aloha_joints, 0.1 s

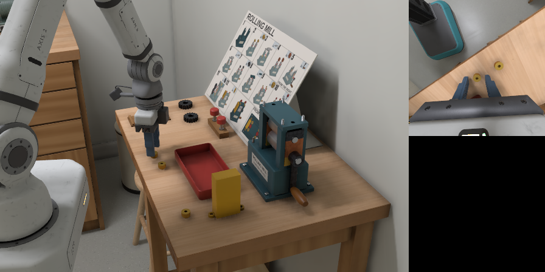R joints -54 30 125 -1 25 -112, 312 342 881, 0 0 -100, 23 97 0, 38. Torso joints 528. Base. Camera 396 -794 1551, 4 87 -49, 100 -6 -3
[-0.938, 0.532, 2.176, -0.010, 0.435, -1.961, 0.34, 0.528, 0.000, 0.000, 0.000]

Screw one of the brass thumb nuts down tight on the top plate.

[-0.938, 0.561, 2.175, -0.011, 0.406, -1.960, 0.34, 0.528, 0.000, 0.000, 0.000]
